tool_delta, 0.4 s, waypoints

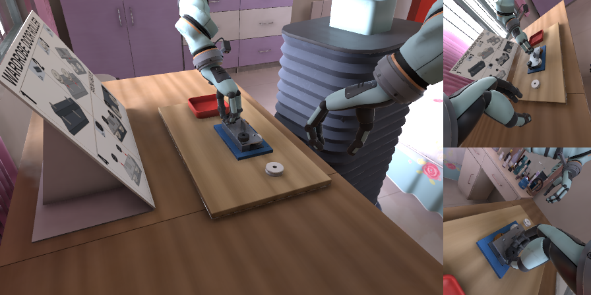R 12 334 626, 0 100 1, 56 0 -83, 15, tips 12 25 104, 20 54 105, 5 51 105. L 174 262 399, 0 100 0, 92 0 -40, 33, tips 12 -17 105, 20 -62 105, 5 -62 105. Base. Camera 392, 0 55 83, 100 0 0

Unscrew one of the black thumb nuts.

R501499500500500500510t500494500i500506500m500507500 L500500500500500500501t500500500i501500500m500500500 B501500500
